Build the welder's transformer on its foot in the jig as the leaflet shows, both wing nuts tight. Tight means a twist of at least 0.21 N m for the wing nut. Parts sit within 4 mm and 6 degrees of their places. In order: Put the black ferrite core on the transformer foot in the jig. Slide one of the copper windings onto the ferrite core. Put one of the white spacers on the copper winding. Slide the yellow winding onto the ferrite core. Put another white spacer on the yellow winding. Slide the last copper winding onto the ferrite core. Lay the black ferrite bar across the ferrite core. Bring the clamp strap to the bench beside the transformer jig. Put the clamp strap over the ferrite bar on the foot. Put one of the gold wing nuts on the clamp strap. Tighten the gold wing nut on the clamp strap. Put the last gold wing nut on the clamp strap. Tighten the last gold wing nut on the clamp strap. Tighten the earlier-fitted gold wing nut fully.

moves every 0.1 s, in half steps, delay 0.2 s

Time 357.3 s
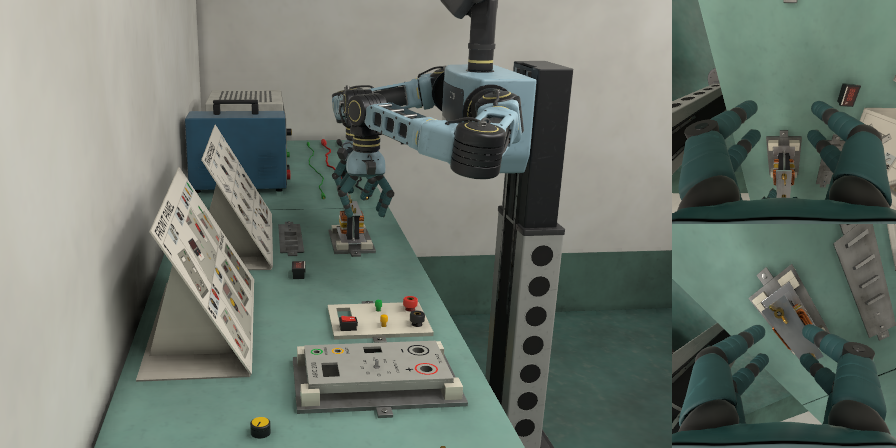C518 R512623689500600503410499544038t518473631i519527631m481527631r481474631e510580765 L515617638496600500401496489055t519536631i519465631m481465631r481536631e566570581

hold
R502502502
R502500502500500500500
hold
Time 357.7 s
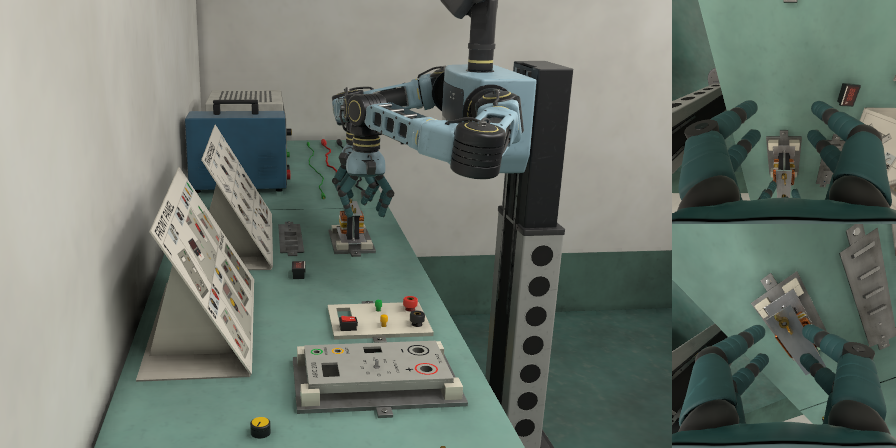C518 R512625688499600502410499543038t518473631i519527631m481527631r481474631e510581764 L515617638496600500401496489055t519536631i519465631m481465631r481536631e566570581

hold
R502502502
R502506502
R502510502
R502512504e500500504
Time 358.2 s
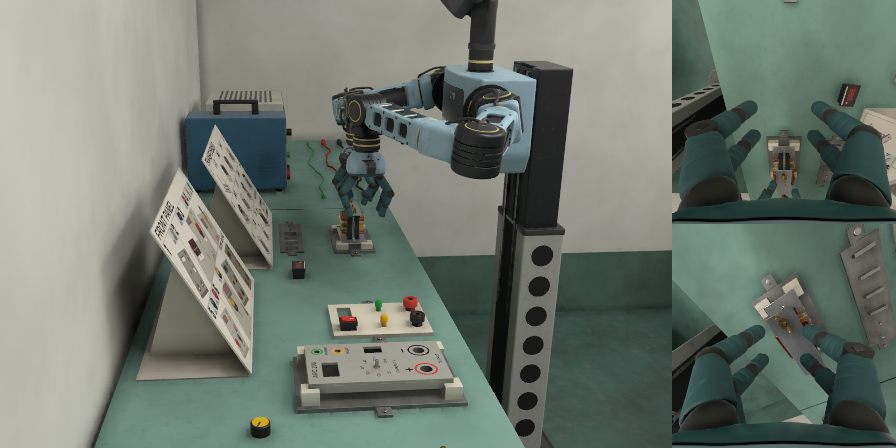C518 R512625688500600502410499543038t518473631i519527631m481527631r481474631e510581764 L515617638496600500401496489055t519536631i519465631m481465631r481536631e566570581

R502514504
R502514504
R502514502
R502514502
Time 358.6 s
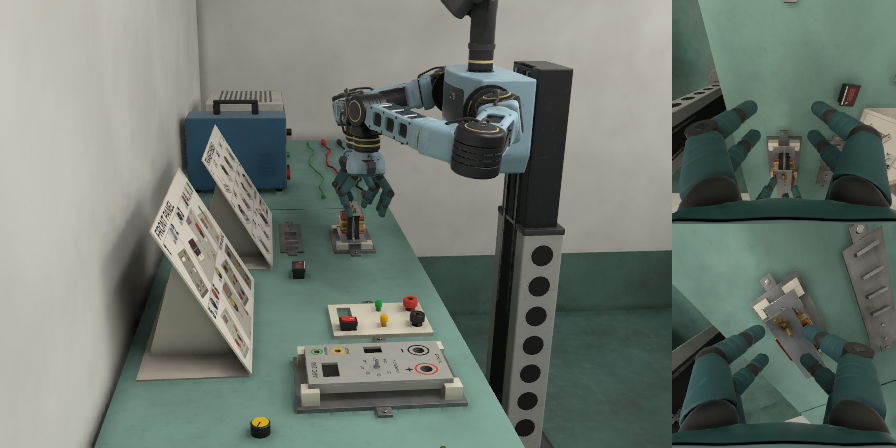C518 R512627688500600502410499543038t518473631i519527631m481527631r481474631e510582764 L515617638496600500401496489055t519536631i519465631m481465631r481536631e566570581

R502512502
R502508502
hold
hold
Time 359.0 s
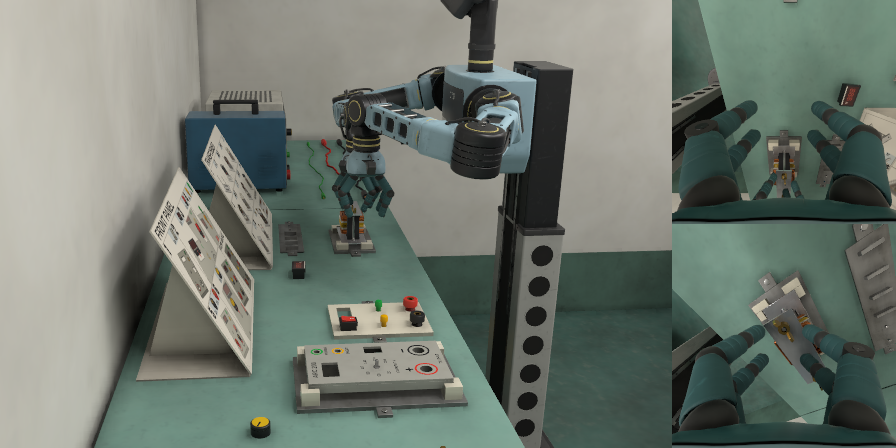C518 R512630688500600502410499543038t518473631i519527631m481527631r481474631e511582765 L515617638496600500401496489055t519536631i519465631m481465631r481536631e566570581

hold
Rt500506500i500494500
Rt500511501i500494501
Rt500511500i500494501
Rt500509500i500494500
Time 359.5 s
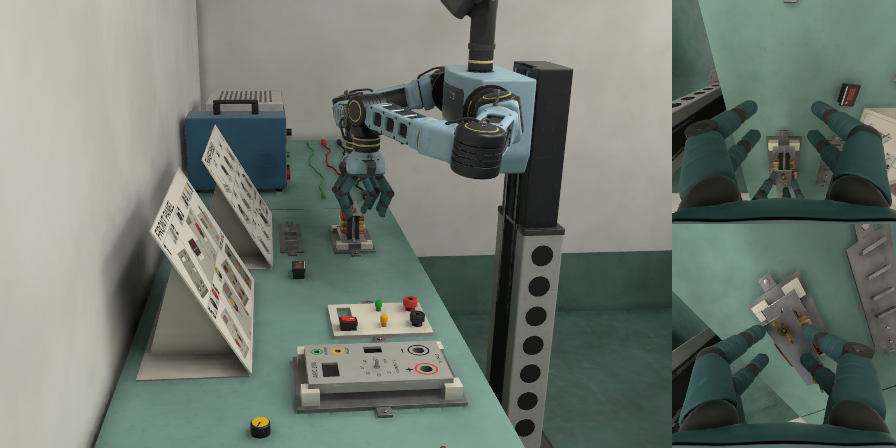C518 R512630688500600502410499543032t518476631i519524631m481527631r481474631e511583765 L515617638496600500401496489055t519536631i519465631m481465631r481536631e566570581

Ri500492500
Ri500492499
hold
Rt500501500
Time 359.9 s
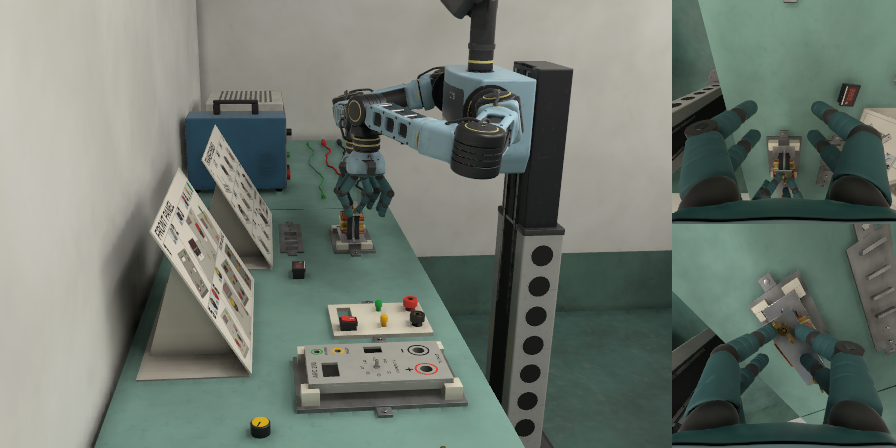C518 R512630688500600502410499543014t518487631i519517632m481527631r481474631e511583765 L515617638496600500401496489055t519536631i519465631m481465631r481536631e566570581

Rt500502499
hold
Rt500503499i500498500
Ri500497500
Ri500496500
Rt501501500i500495499
hold
Rt501500500i500495498
R502500504t500501499i500496497
Rt499501499i500498498
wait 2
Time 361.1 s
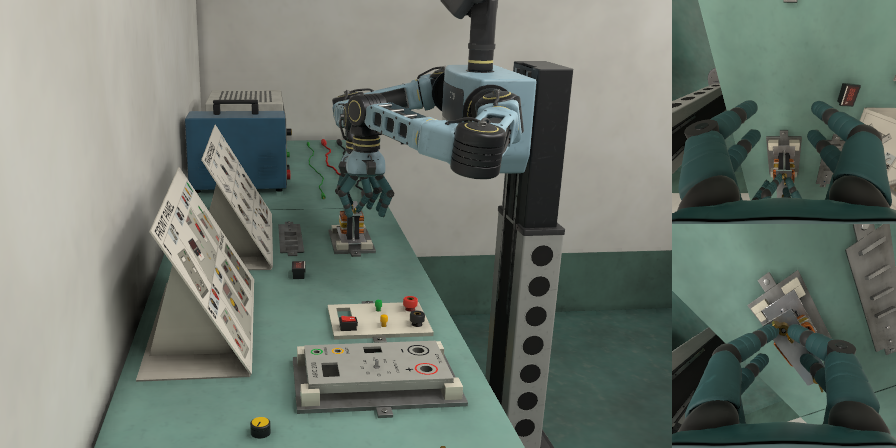C518 R512630688500600502410499543008t519487631i519512630m481527631r481474631e511583765 L515617638496600500401496489055t519536631i519465631m481465631r481536631e566570581

R504502502500506500500t500501500i500501501
R504502502500512500500t500501501i500502502
R504502500500516500500
R504500500500516500500
R504500500500516500500t500502500i500498500
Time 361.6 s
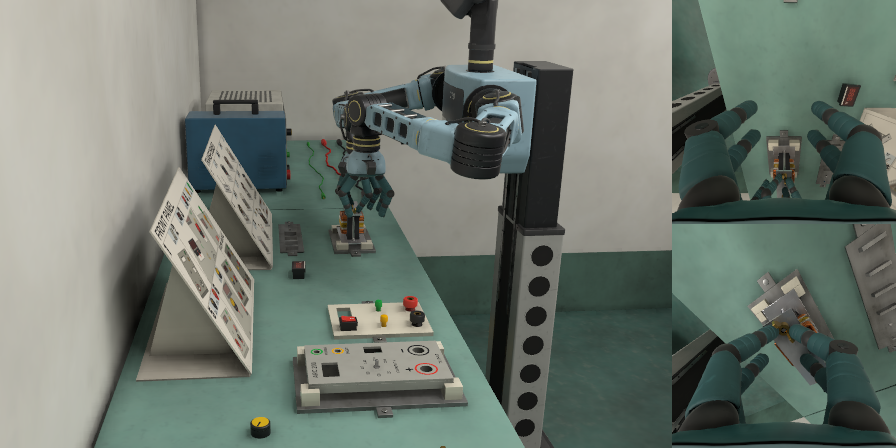C518 R513630688500600502412499547011t518487632i519514632m481527631r481474631e511583765 L516617638496600500401496489055t519536631i519465631m481465631r481536631e566570581

R504500502500518500500t500502499i500497499
R502500502500500500500t500502498i500495498
Rt501502497i500495497
hold
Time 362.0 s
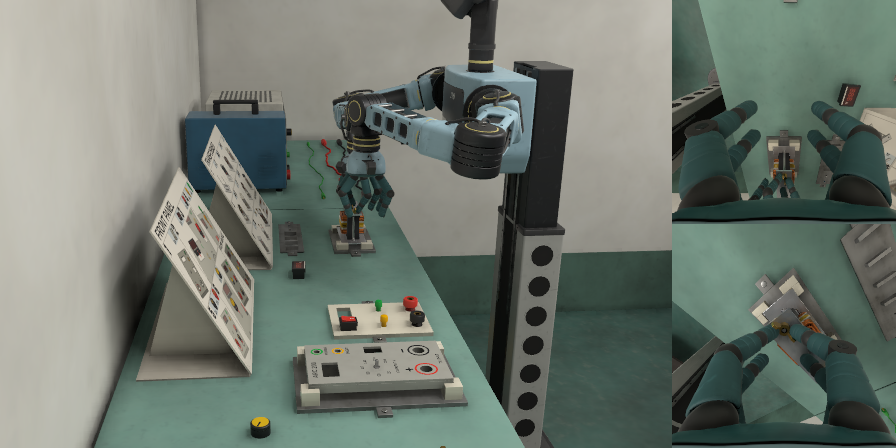C518 R513630688500600502416499554010t518488631i519514632m481527631r481474631e511583764 L515617638496600500401496489055t519536631i519465631m481465631r481536631e566570581

Ri500495497
R502498502i500494497
Rt499502501
R502498502500504500500t498502502i500493498
R504498502500510500500t498502503
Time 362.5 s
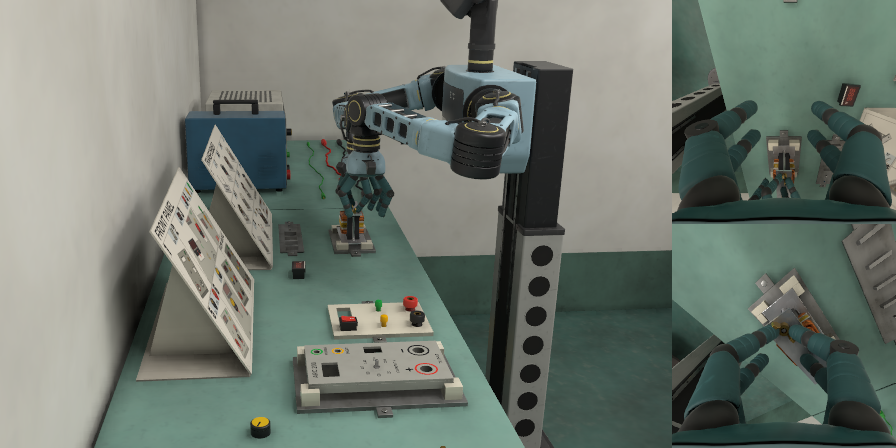C518 R513631688500600502414499552009t519488630i519513631m481527631r481474631e511583764 L515617638496600500401496489055t519536631i519465631m481465631r481536631e566570581

R504498500500514500500t498502502i500493499
R506498500500516500500t499502500i500494499
R506500500500518500500t501502498i500494500
R506502502500518500500t502501497i500494499
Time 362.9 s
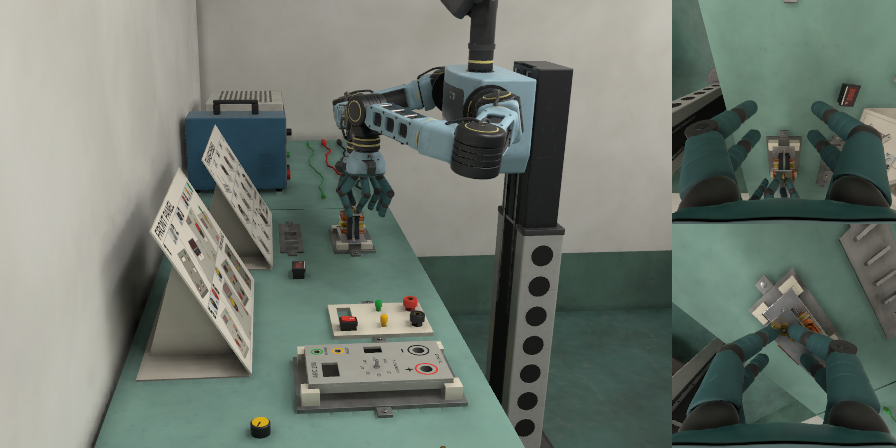C518 R513630688500600502419499558009t517488633i519513632m481527631r481474631e511584764 L515617638496600500401496489055t519536631i519465631m481465631r481536631e566570581

R504500502500518500500t503498497i500493498
R504500500500516500500t503498496i500495497
R506500500500518500500t503500497i500497498
R506500498500518500500t502504498i500499498
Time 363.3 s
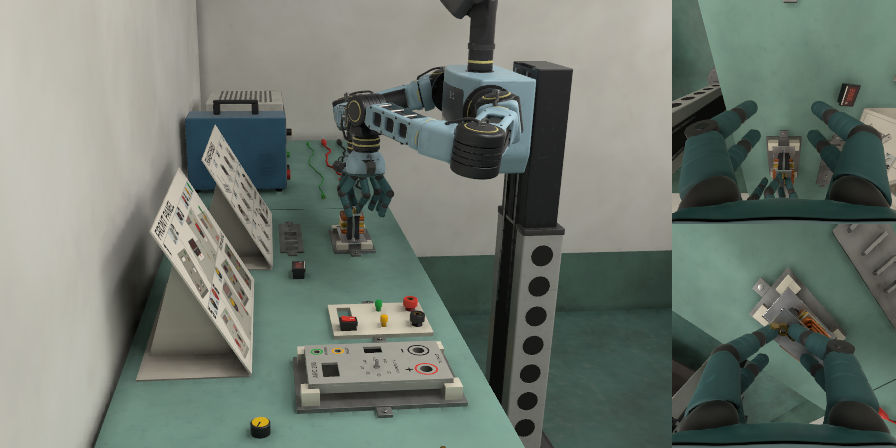C518 R513630688500600502424499566011t519485630i519512632m481527631r481474631e511584764 L515617638496600500401497489055t519536631i519465631m481465631r481536631e566570581

R506498498500518500500t501507500i500499498
R504498500500518500500
R504498502498516500500
R502500502498512500500
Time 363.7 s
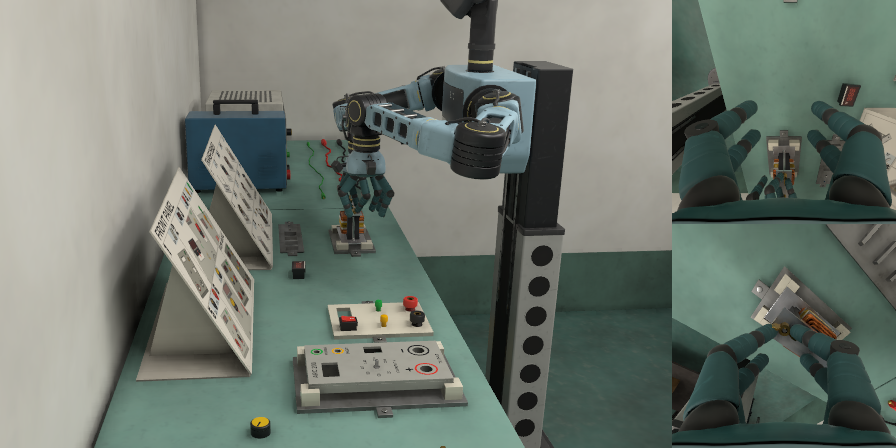C518 R514630687501600503431499573012t520487630i519515631m481527631r481474631e511585763 L516617638496600500401496489055t519536631i519465631m481465631r481536631e566570581

R502500504500510500500
R502498504500508502500
R502500502500500500500
hold
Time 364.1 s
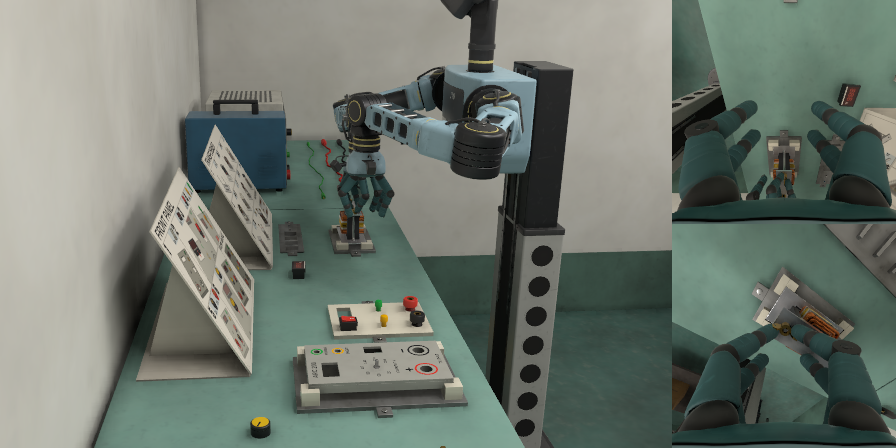C518 R514630687501600502435499576012t520487630i519515631m481527631r481474631e511585763 L515617638496600500401496489055t519536631i519465631m481465631r481536631e566570581

hold
R502498504500500500500
hold
hold
R502500504500508500500
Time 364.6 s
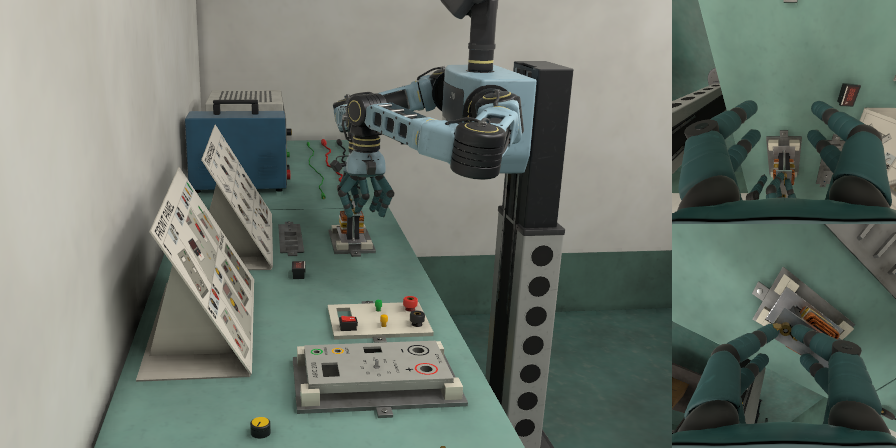C518 R514630687501600502434499575012t520488630i519516631m481527631r481474631e511585763 L515617638496600500401496489055t519536631i519465631m481465631r481536631e566570581

R502500502500514500500
R502500502500518500500
R502500502500518500500
R502500502500520500500i500496500
R502498502500520500500i500494500
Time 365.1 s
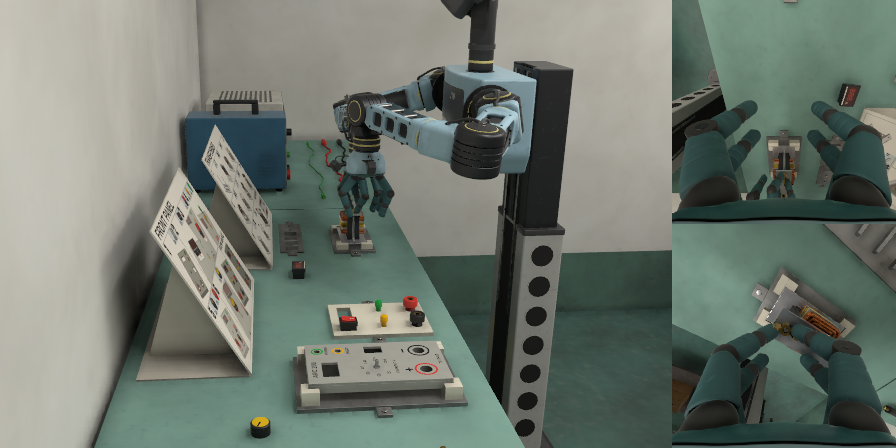C518 R514630687501600502439499579012t520487630i519516631m481527631r481474631e511586763 L516617638496600500401496489055t519536631i519465631m481465631r481536631e566570581

R502500502500520500500
R502500502500520500500i500493499
Ri500491498
Ri500490497
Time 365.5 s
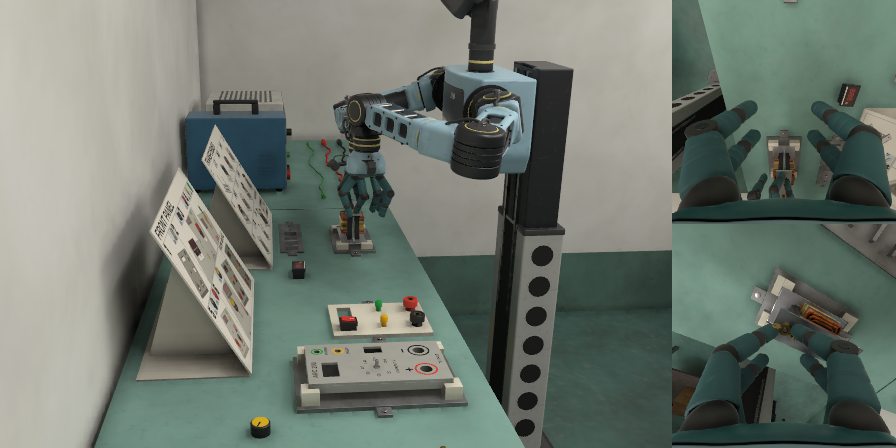C518 R514630687501600502447499585012t520487631i519515632m481527631r481474631e512586763 L515617638496600500401496489055t519536631i519465631m481465631r481536631e566570581

Ri500489496
hold
hold
hold
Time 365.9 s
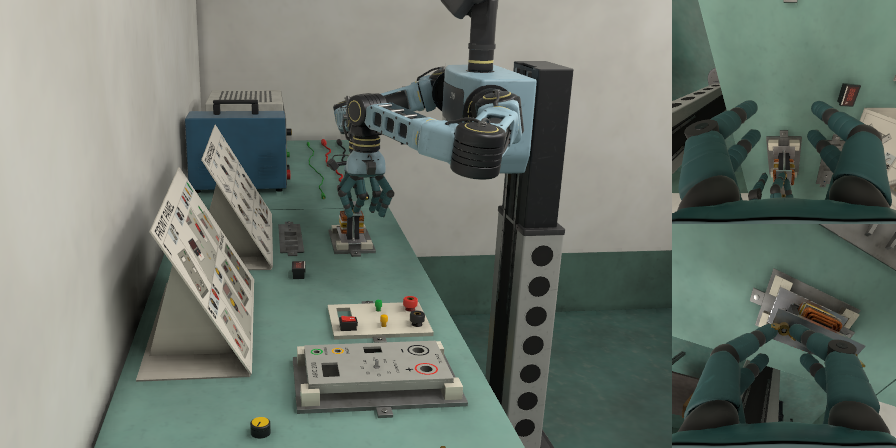C518 R514630687501600502450499587011t520486631i519513632m481527631r481474631e512586763 L515617638496600500401496489055t519536631i519465631m481465631r481536631e566570581

hold
Rt501503499i500500499
R502500502500500500500t500499500i500499500
R502500504500490500500t500498500i500502500m500502500r500498500
R500500506500476500500t500496500i500504500m500505500r500495500
R500500508500466500500t500488500i500514499m500508500r500492500
R500498508500462500500t500487500i500516499m500504500r500497500
R500492506500470500500t499492500i500510499m500499500r500502500
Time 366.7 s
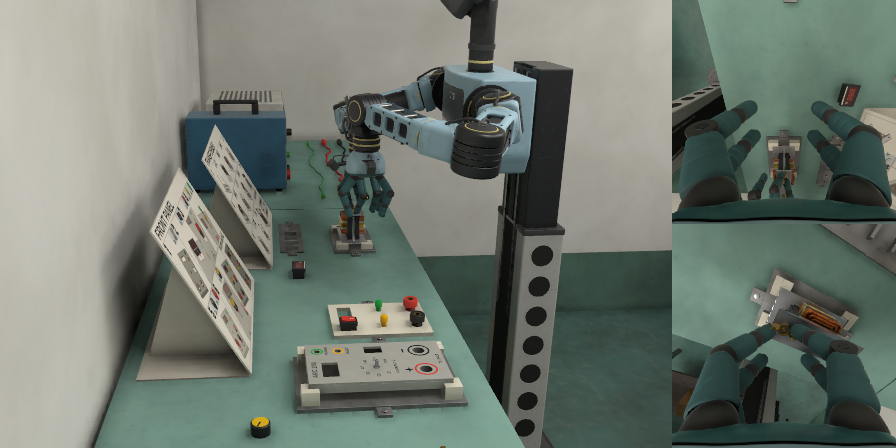C518 R514630687501600502443499582018t519482631i519517632m481529631r481471631e512586763 L515617638496600500401497489055t519536631i519465631m481465631r481536631e566570581

R500484504500478500500t499498500i500503499m500494500r500505500
R502470502500486500500i500499500
R502464502500488500500t500501500i500498500
R502470502
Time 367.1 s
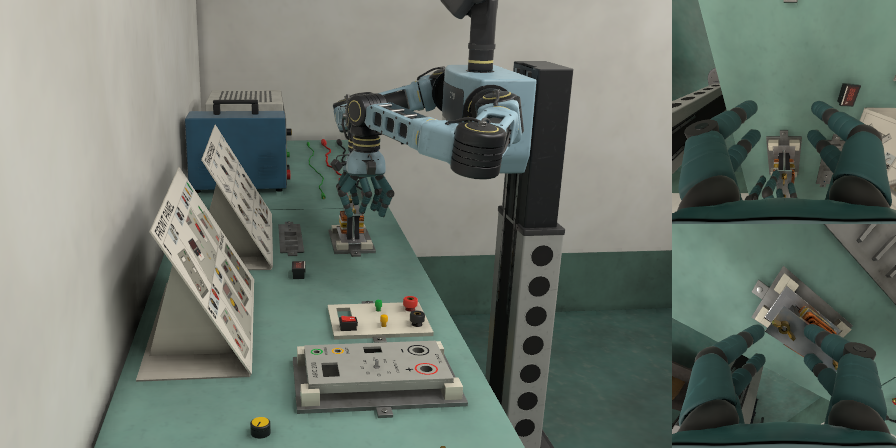C518 R514629687501600502430499571040t518472631i519528631m481529631r481472631e511585763 L515617638496600500401496489055t519536631i519465631m481465631r481536631e566570581

hold
hold
hold
hold
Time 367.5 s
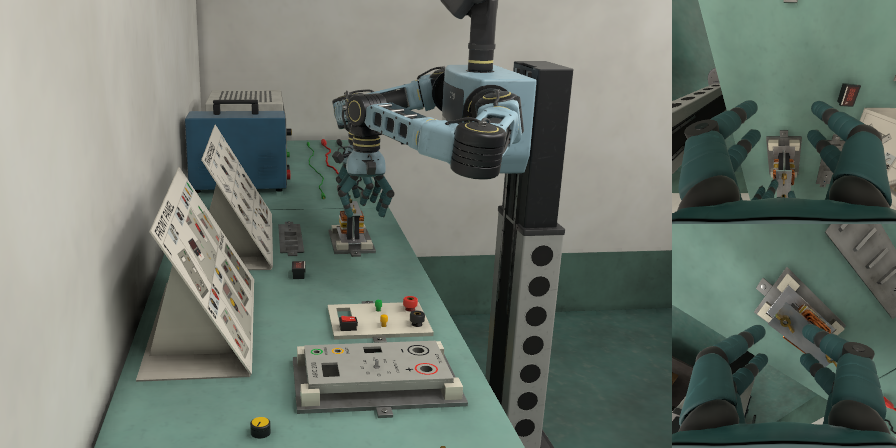C518 R514624687501600502427499568038t519473631i519527631m481527631r481473631e511583763 L515617638496600500401496489055t519536631i519465631m481465631r481536631e566570581

R502482502t500488500i500512500m500512500r500488500e494474502
R502464504t500476500i500524500m500524500r500476500e490454504
R500444512t500469500i500534500m500534500r500466500e490442510
R499438522t500473500m500527500e491436522
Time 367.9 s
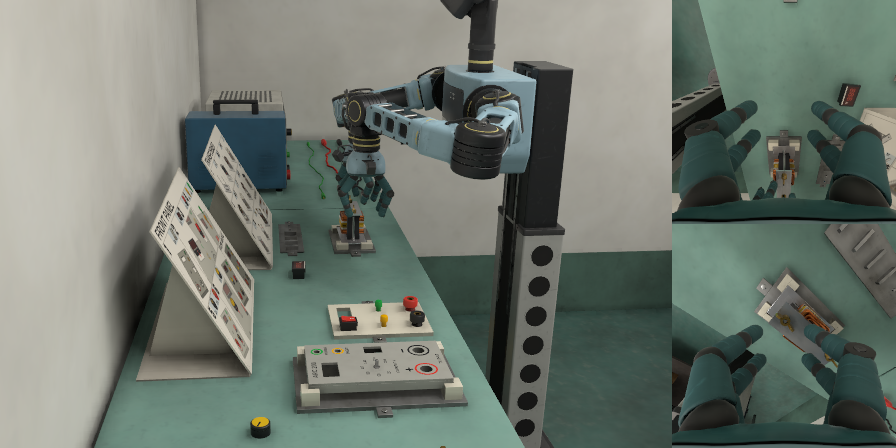C518 R514622687501600502427499568059t519462632i519536632m481536631r481463632e510579763 L515617638496600500401497489055t519536631i519465631m481465631r481536631e566571581

R495442542i500519499m500519499r500481499 Le498498500
R490452560t500493499
R484462574e508460570
R483466580 Le500498500
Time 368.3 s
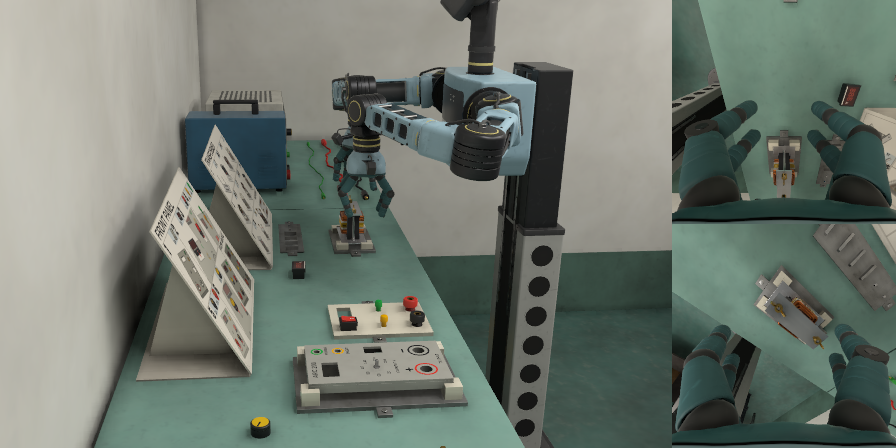C518 R513612693501600502427499568112t519435631i519565631m481565631r481435631e509571769 L515617638496600500401496489055t519536631i519465631m481465631r481536631e566571581

R483468582t500499500e516466579
R485468582 Le498510502
R483468580
R486470578
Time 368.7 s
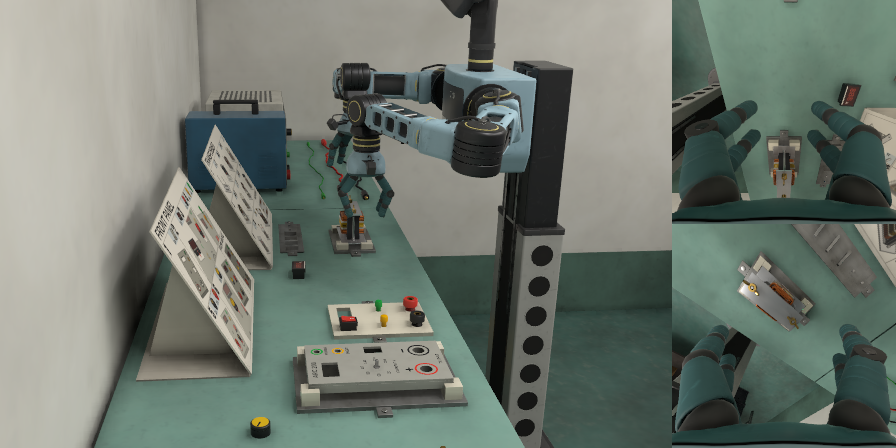C518 R509606706501600501427500568112t519434631i519566631m481566631r481434631e512565782 L515617638496600500401497489055t519536631i519465631m481465631r481536631e567570581

R488476564
R490482548
R495490528
hold
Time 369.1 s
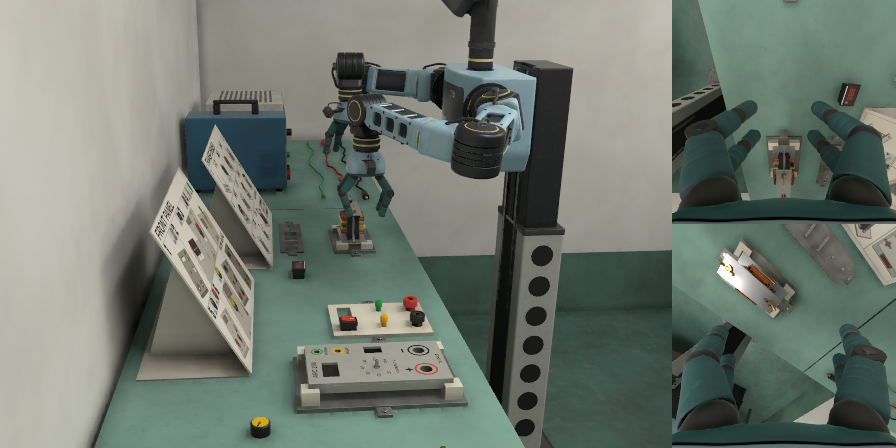C518 R507602718501600501427500568112t519434631i519566631m481566631r481434631e515564792 L515617638496600500401496489055t519536631i519465631m481465631r481536631e566570581

hold
hold
hold
hold
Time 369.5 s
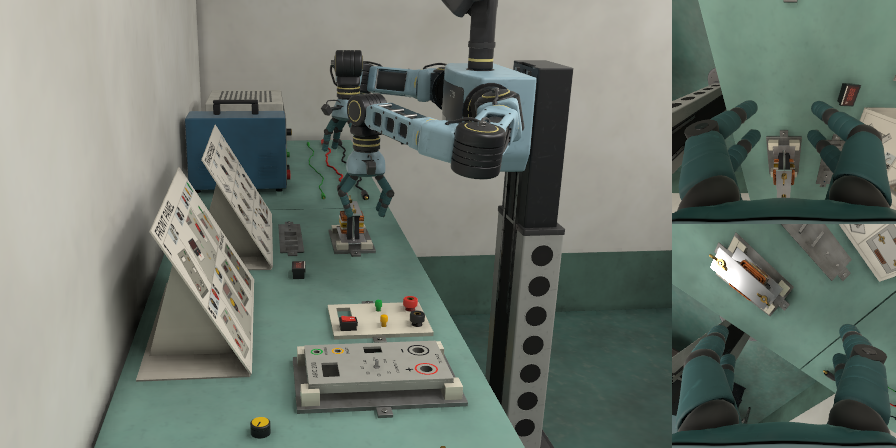C518 R506602719501600502427499568112t519434631i519566631m481566631r481434631e516564793 L515617638496600500401496489055t519536631i519465631m481465631r481536631e566571581

hold
hold
hold
hold
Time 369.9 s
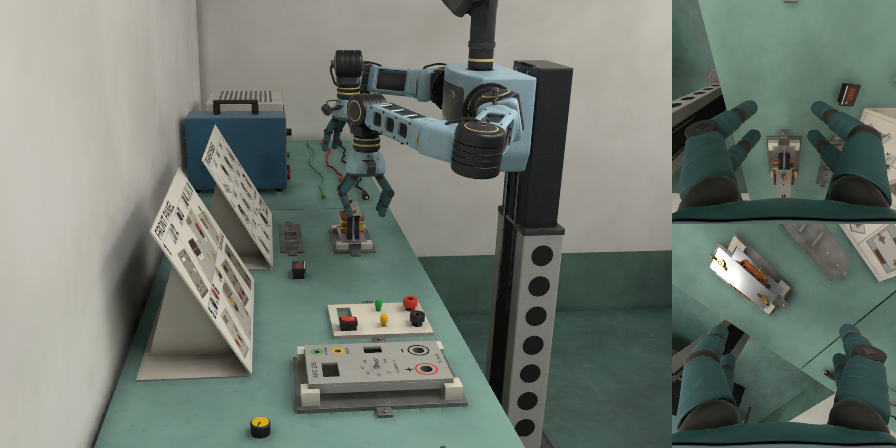C518 R506602719501600502427499568112t519434631i519566631m481566631r481434631e516564793 L515617638496600500401496489055t519536631i519465631m481465631r481536631e566570581

hold
hold
hold
hold
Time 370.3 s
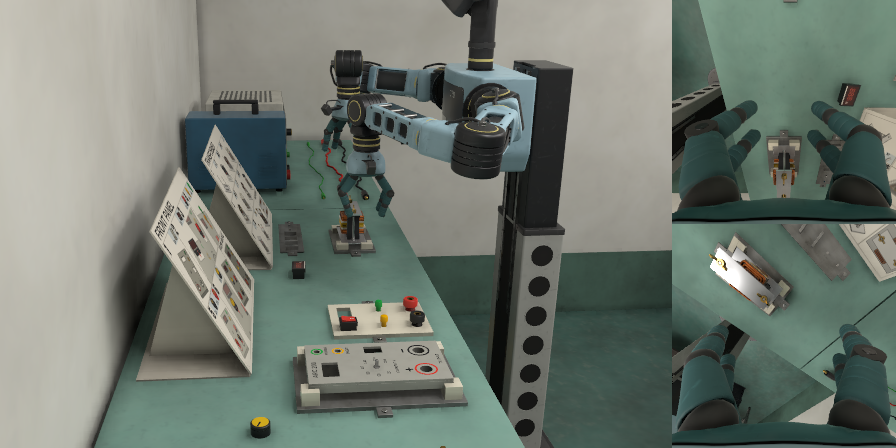C518 R506602719501600502427499568112t519434631i519566631m481566631r481434631e516564793 L515617638496600500401496489055t519536631i519465631m481465631r481536631e566570581

done
